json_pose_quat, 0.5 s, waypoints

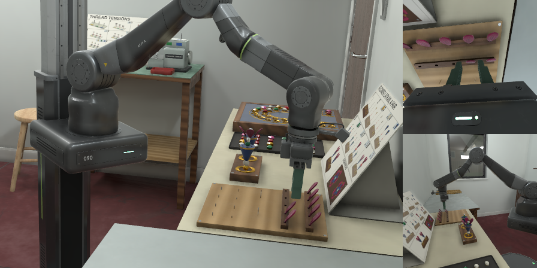R 717 188 70, -1 0 -100, 71 -71 0, 33. Base. Camera 1569 -739 538, -77 58 -27, 59 81 6
{"arm": {"position": [0.717, 0.188, 0.070], "rotation": [0.000, -0.924, -0.382, 0.004], "gripper": 0.033}, "base": [0.000, 0.000, 0.000]}

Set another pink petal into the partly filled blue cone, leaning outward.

{"arm": {"position": [0.718, 0.187, 0.059], "rotation": [-0.001, -0.924, -0.381, 0.002]}}
